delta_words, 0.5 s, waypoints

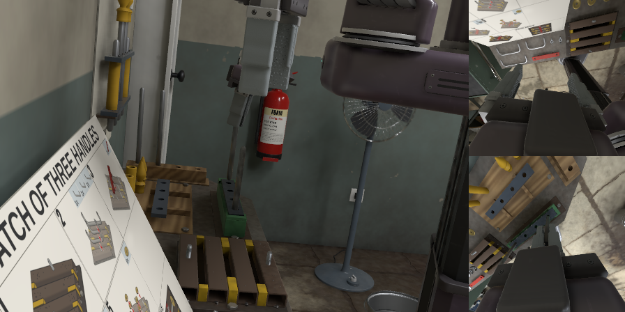R 29 197 1197, -16 98 7, 42 0 91, 11. L 41 50 592, -1 100 0, 29 0 96, 94. Camera 386, 3 23 97, 99 -13 0

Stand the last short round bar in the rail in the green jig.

R right 1 down 28 tipaway 0 close 11 L right 0
